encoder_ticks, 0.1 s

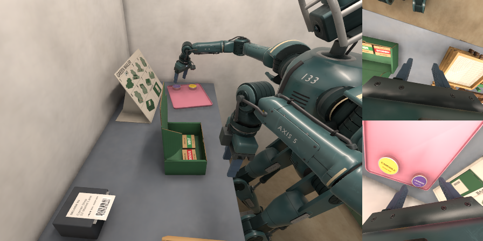R joints 80 73 -85 68 -100 74 -144, 495 -594 96, 18 -16 -97, 63 78 -1, 80. L joints 104 63 -89 128 99 -94 65, 364 231 211, 9 0 -100, 1 100 0, 50. Torso joints 345. Base. Camera 505 595 615, -2 -81 -58, -100 1 2
2963,2875,1083,2827,912,2890,409,80,3231,2762,1038,3501,3169,974,2787,50,345,0,0,2048

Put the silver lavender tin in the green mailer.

2957,2863,1089,2767,922,2873,349,80,3230,2762,1037,3500,3169,974,2787,50,345,0,0,2048
